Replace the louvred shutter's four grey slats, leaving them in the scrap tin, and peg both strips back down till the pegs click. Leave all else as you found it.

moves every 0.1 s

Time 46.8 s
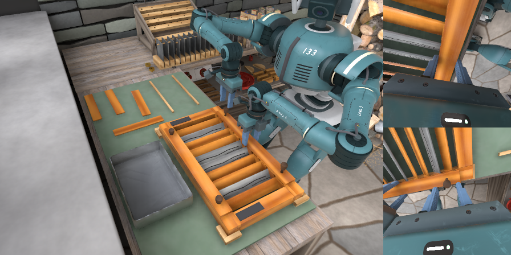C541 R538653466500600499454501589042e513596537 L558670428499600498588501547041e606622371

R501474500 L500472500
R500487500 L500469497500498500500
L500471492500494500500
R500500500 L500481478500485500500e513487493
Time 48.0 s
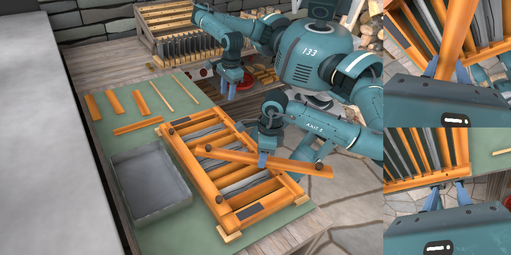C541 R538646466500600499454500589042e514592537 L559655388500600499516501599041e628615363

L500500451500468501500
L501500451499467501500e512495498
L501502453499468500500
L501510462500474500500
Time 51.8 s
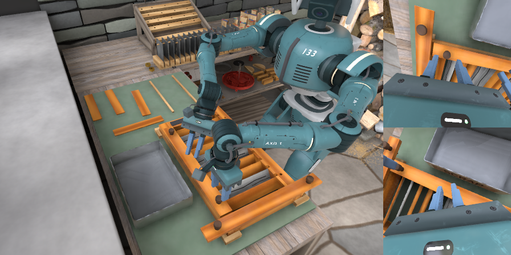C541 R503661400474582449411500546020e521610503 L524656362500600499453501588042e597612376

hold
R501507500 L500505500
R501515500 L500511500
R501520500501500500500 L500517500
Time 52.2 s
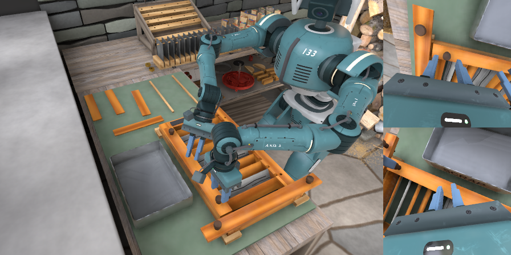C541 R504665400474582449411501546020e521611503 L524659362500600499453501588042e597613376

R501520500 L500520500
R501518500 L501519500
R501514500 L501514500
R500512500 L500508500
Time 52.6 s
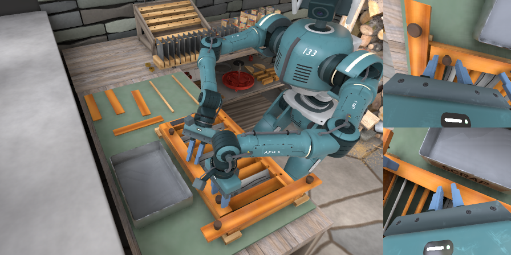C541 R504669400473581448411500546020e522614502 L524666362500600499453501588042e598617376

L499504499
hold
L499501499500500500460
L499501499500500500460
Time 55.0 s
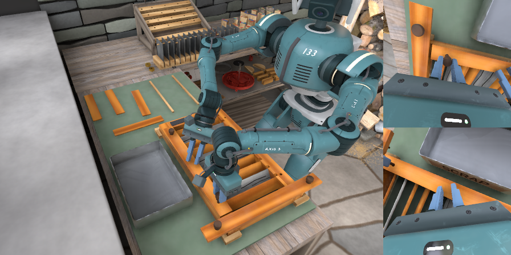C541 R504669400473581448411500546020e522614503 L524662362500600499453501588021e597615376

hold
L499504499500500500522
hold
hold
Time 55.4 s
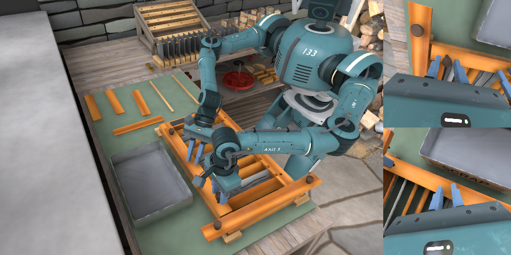C541 R504669400473581448411500546020e522614503 L524662362500600499453501588037e597616376

hold
hold
hold
R500510500 L499499499
R500504500 L499492499
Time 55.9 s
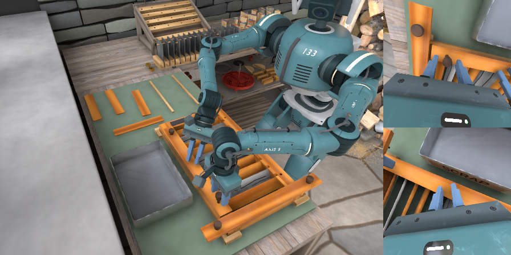C541 R504669400473581448411500546020e522614503 L524662362500600499453501588043e597615376

R500495500 L498483501501502500518
R500481501 L495477507501509500500
R499467503501502499522 L492475515500518500500e492485506
R494464512503506497500 L488483524500528500500
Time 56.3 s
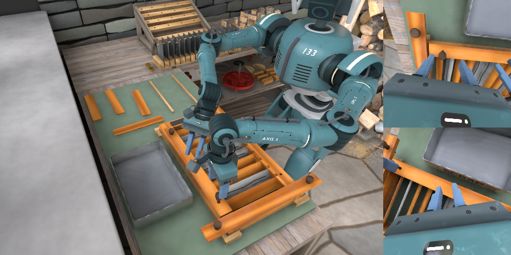C541 R504660401474583451412500547029e522610503 L522652366500600499469501595061e596611378

R487467523505510494500 L484493529500535500500
R479478537509516491500 L482503532500538499500
R474487546511521489500 L482506532500537500500
R473496550513523488500 L483508532500538500500
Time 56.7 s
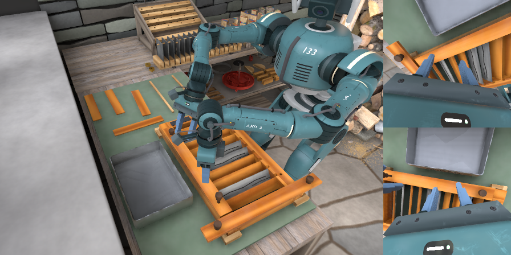C541 R495651417475591468427504568042e519602508 L514653379500600499523501597061e589610383

R474503550513523488500 L483509531500539500500
R477511545511521489500 L483510531500538500500e485500515
R480515538509518491500 L484511531500537500500
R486515527507513494500 L485513529500535500500
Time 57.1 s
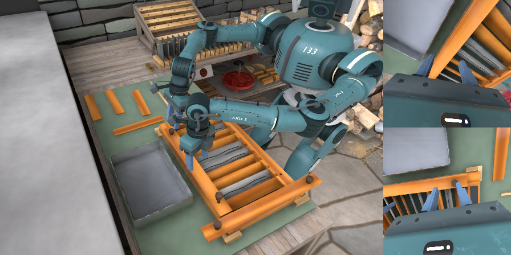C541 R485656435483598489450501586042e517602512 L507657392500600499570501571061e583611390

R492513516505508496500 L487515525500531500500
R496507507 L490513518500522500500
R499502502 L494509512500514501500
L497504506500507501500
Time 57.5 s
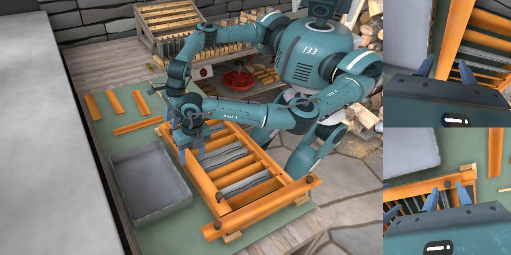C541 R484658438485599492454500589042e517603513 L504662399499600499588501547061e579614395

hold
hold
L500500500
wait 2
L501499500
L501498500
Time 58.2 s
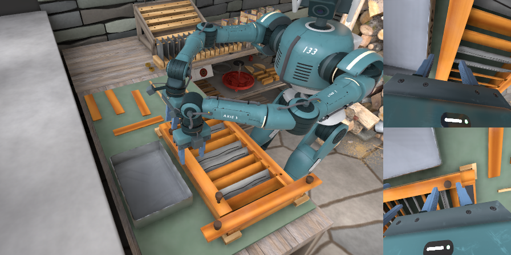C541 R484658438485599492454500589042e517603513 L504662399499600499588501547061e579614395

hold
hold
hold
R500506500 L500508500
R499512500 L500515500500500499500
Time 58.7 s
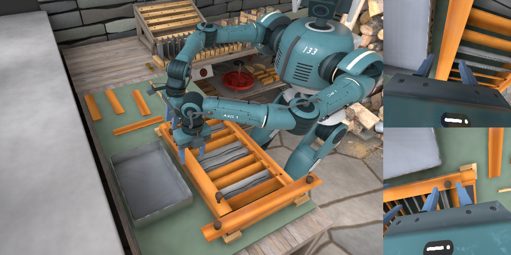C541 R484659438485599492454500589042e517603513 L504663399499600499588501547061e579614395

R499518500 L500520499
R499520500 L500518500
R499519500 L501511500
R499515500
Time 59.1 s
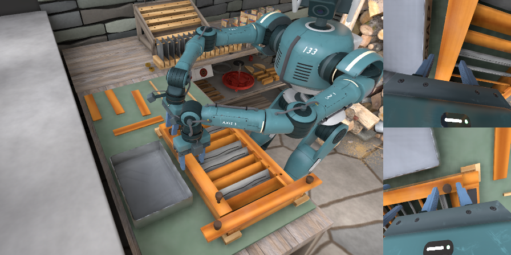C541 R484666438485599492454500589042e517607512 L504670399500600499588500547061e579618395

R499508500
R500503500
hold
R500500500500500500460 L500500500500500500460
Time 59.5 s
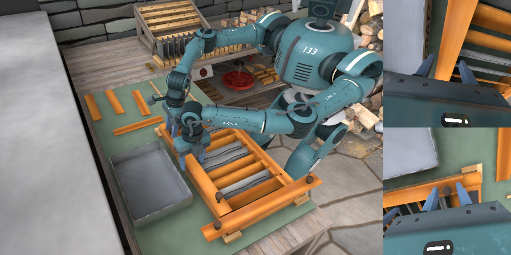C541 R484669438485599492454500589042e517608512 L504670399500600499588501547061e579618395

R500500500500500500460 L500500500500500500460
R500500500500500500460 L500500500500500500460
R500500500500500500467 L500500500500500500460
L500500500500500500490
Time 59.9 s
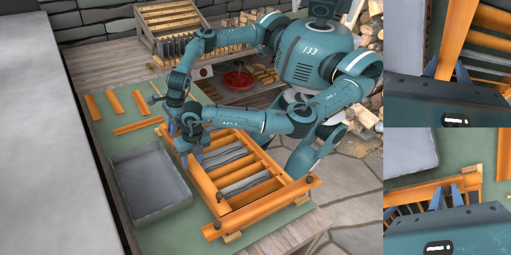C541 R484669438485599492454500589021e517608512 L504670399500600499588501547041e579618395

R500500500 L500500500500500500490
L500501500500500500490
L500505500
R500499500 L500510500
R500496500 L500511500
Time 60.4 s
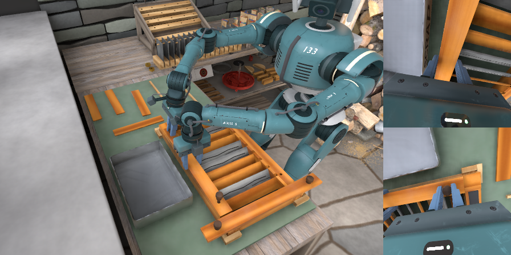C541 R484669438484598492454500589020e517609512 L504670399500600499588501547041e579618395

R500492500
R500488500
R500486500
R500488500
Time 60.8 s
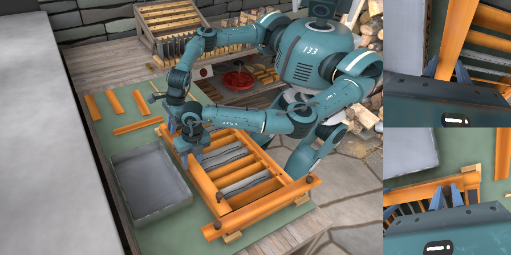C541 R484666438485598492454500589020e517608512 L504670399500600499588501547041e579618395

hold
hold
hold
R499499499
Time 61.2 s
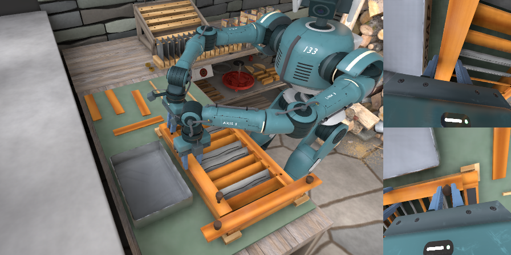C541 R484664438485598492454500589020e517606513 L504670399500600499588501547041e579618395

R499499499500500500522
R499499499
hold
hold
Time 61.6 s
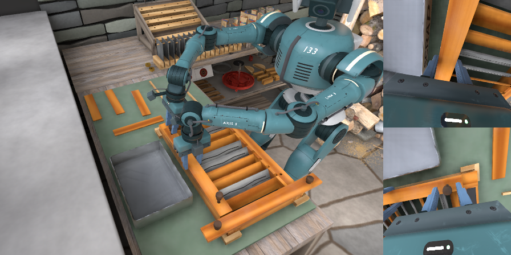C541 R484664438484598492454500589042e517606513 L504670399500600499588501547041e579618395

R499500500
R499494500
R499485499 L500510500
R499473499 L500504500
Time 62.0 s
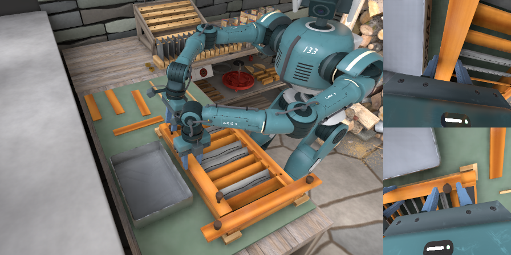C541 R484659438484598492454500589042e517605513 L504670399500600499588501547041e579618395

R499462499 L500495500
R500457500 L500484500
R501456500 L500473500e499483499
R501465501 L501469500500499500500
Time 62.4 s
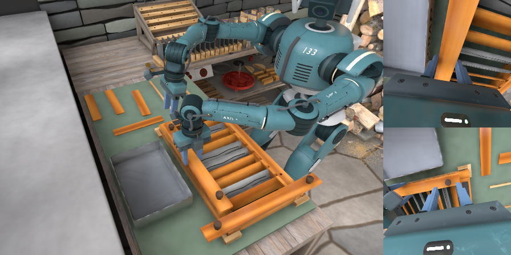C541 R484642438484598492454500589042e519597512 L504663399500600499588501547041e579615395

R500478500 L503472498500496500500
R500489500 L512479493500488500500
L522489488500480500500
R500500500 L529496484501474500500
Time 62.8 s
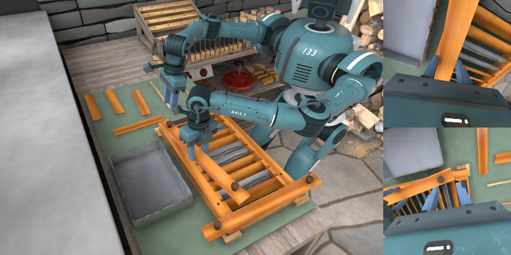C541 R484638438485598492454500589042e520594511 L512655395500600499573501568041e586611386

L533499483501470500500
L534499483500469499500
L533499483500469499500e531500475
L533500483500469500500
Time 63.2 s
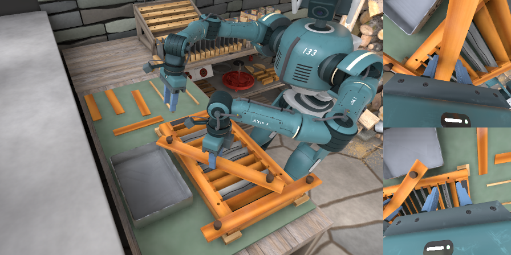C541 R483638438485598492454500589042e520594511 L524655389500600499541501591041e596612378

L534500482500469500500
L534500482500469500500
L533499482500469499500
L533499483500469499500
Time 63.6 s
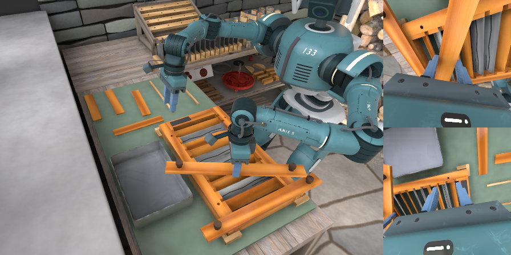C541 R483638438485598492454500589042e520594511 L539655381500600499496501600041e610614369

L533500483500469500500
L532503483500470500500
L528507485500473500500
L519517490500482500500
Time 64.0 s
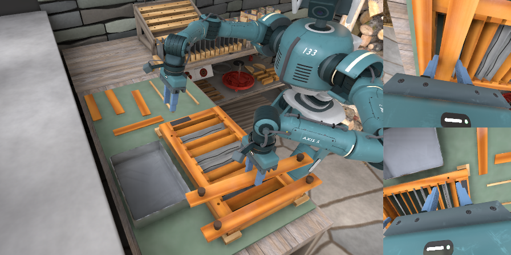C541 R484638438485598492454500589042e520594511 L551657375500600499457501590041e623615365

L510527495500491500500e514506497
L503528499
L500523500
L499517501
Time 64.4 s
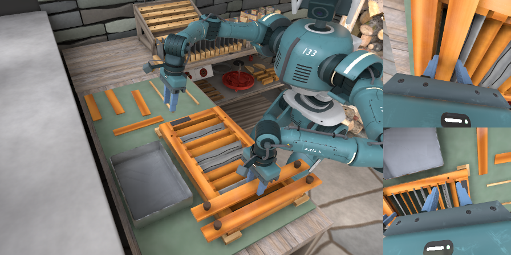C541 R483638438485598492454500589042e520594511 L552668374500600499453501588041e627618364

L499513500
hold
L500502500
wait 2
L500501500500500500510
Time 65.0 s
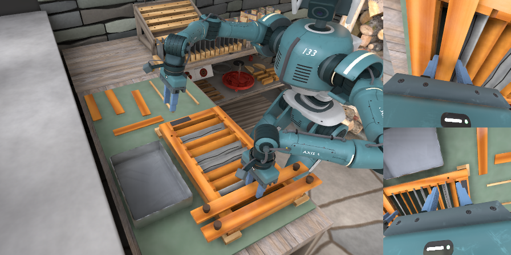C541 R484638438484598492454500589042e520594511 L552670374500600499453501588041e626619364

L500501500500500500506
hold
hold
L500496500
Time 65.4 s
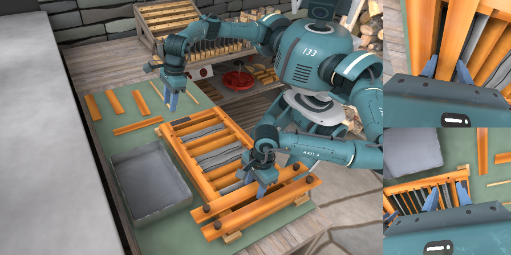C541 R484638438485598492454500589042e520594511 L552670374500600499453501588047e626619364

L500489500
L500479500
L500470500
L499463500
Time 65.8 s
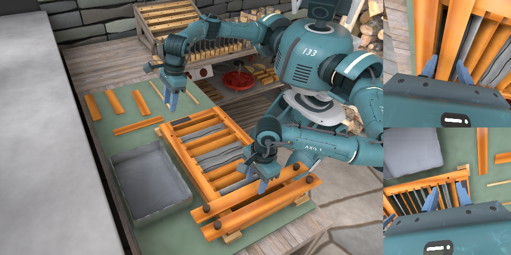C541 R484638438485598492454500589042e520594511 L552662374500600499453501588047e626617364

L499459500
L499457500
L500455500
L500461500e494479502
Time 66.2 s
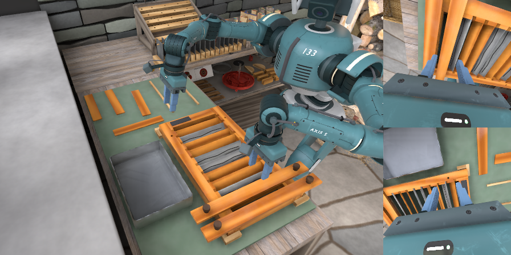C541 R484638438485598492454500589042e520594511 L552645374500600499453501588047e624611364

L500472500e496478502
L500485499e500485501
L500494500
hold
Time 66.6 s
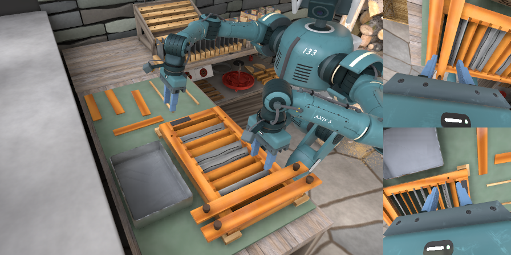C541 R484638438484598492454500589042e520594511 L552636374500600499453501588047e623605365

hold
hold
B500498495
B501493482
B502485464
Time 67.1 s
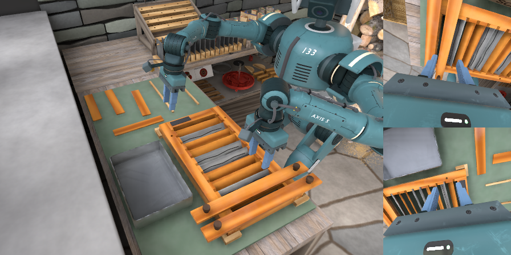C541 R482638441484598493455500590042e519594514 L549637376500600499455500589047e620605366

B503479448
L499500501 B503475439
B503475438
B502478446
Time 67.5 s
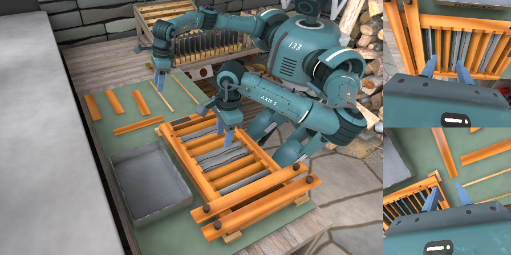C541 R469638474483598495471500596042e518594539 L525637399500600499470501595047e593605377

B502483459
B501491478
B501496488
B503494481
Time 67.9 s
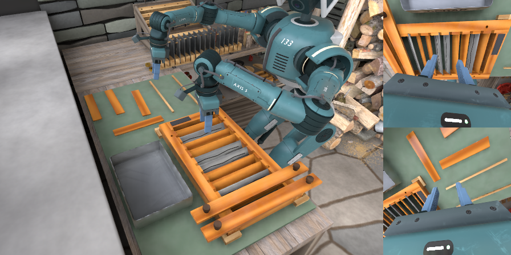C541 R465638492483598496479500598042e520594553 L515637412500600499478501598047e580605384

R500500500500500500500 B506486463
B509479447
B510476438
B509476439
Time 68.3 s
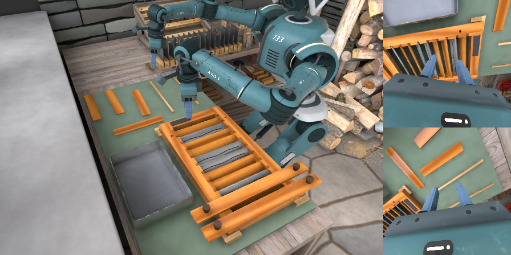C541 R460638520483598499493500600042e522594572 L498637434500600499492501600047e559605397

B508479447
B506485461
B503492479
B502496488
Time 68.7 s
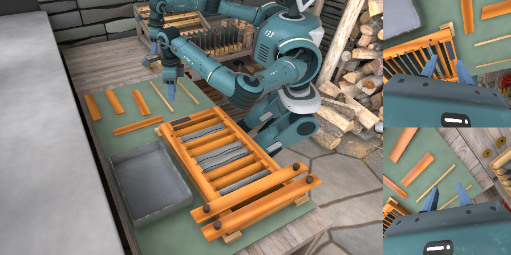C541 R458638545483598500504501600042e526594590 L485637455500600499504501600047e542605411

B505494479
B510488461
B514482445
B516479438
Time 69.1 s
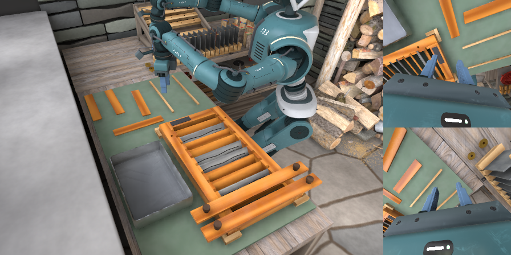C541 R458638564483598503514500599042e530594602 L476637472499600499514501599047e528605423

B516480439
B513483448
B509488463
B504494482
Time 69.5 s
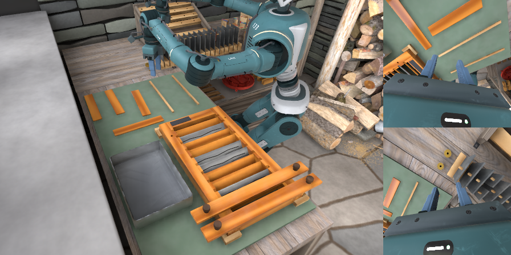C541 R461638595483598505529500596042e538594622 L465637501499600499529501596047e509605445

hold
B500500500
B501500497
B502499493
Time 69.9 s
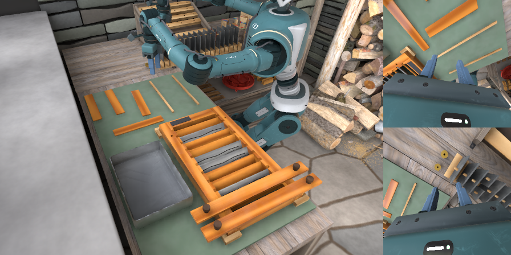C541 R461638597483598505530500595042e539594623 L464636503499600499530501595047e508605446

B503498491
B504497490
B504497488
B504497487
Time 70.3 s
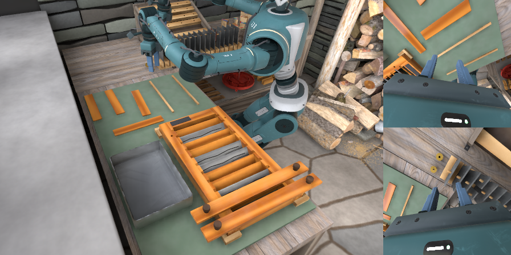C541 R462638602484598506533500594042e540594626 L462637509499600499533501595047e504605451

B505496486
B505496485
B505496483
B505496482
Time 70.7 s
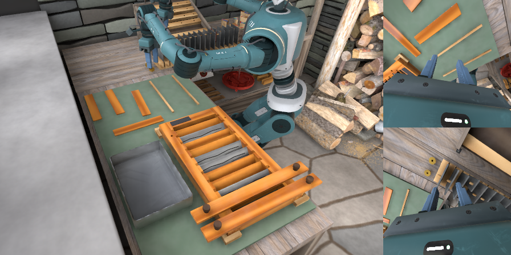C541 R464638611484598506537500593042e543594631 L460637517499600499537501593047e499605457

B506496482
B506496482
B506496482
B506495482
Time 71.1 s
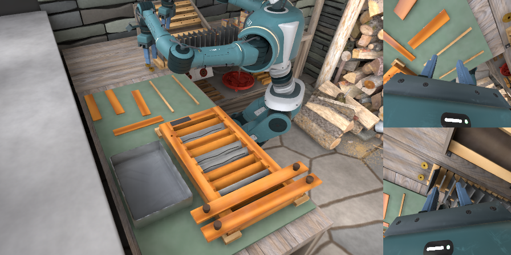C541 R466638620484598507542500591042e546594636 L457637527499600499542501591047e493605465

B506495483
B505496483
L500500500 B505497484
B505497485
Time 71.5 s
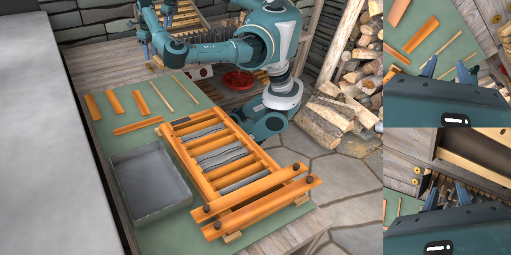C541 R469638630485598508547500588042e550594642 L455637537499600500546501589047e488605473

B505497487
B504497488
B503497489
B503497491
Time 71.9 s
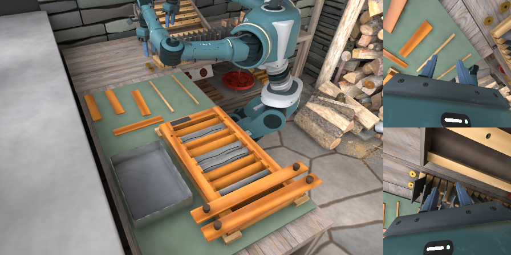C541 R471638636485598509550500587042e552594645 L454637544499600500549501587047e485605479

B502498493
B502499495
B501500496
hold
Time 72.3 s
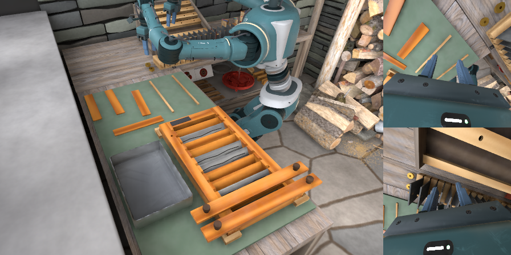C541 R472638639485598509551500586042e554594647 L454637547499600500551501586047e483605482

B502498494
B504497488
B504497487
B504498490
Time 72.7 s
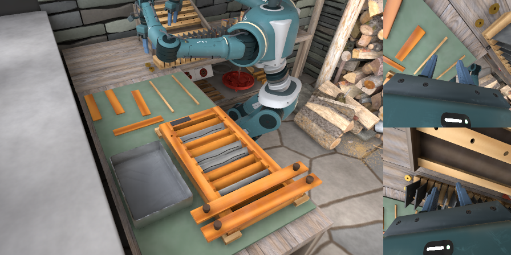C541 R474638644485598509554500584042e556594649 L453637553499600500553501585047e481605486

B507497483
B513495467
B519492449
B522490440
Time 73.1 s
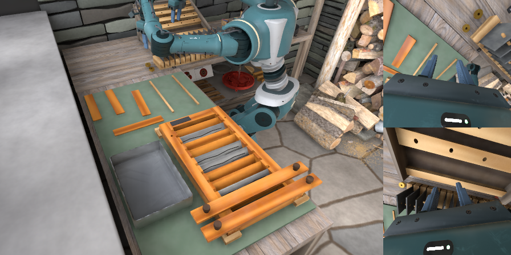C541 R480638658486598511561500579042e562594657 L451637569499600500560501580047e473605501

B523490438
B521491444
B516493457
B509496476
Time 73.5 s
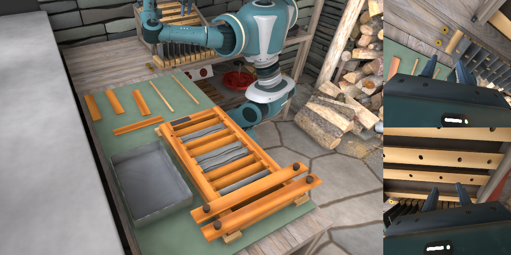C541 R494638684488599512573500569042e574594669 L451637601499600499572501569047e462605530

hold
hold
hold
hold
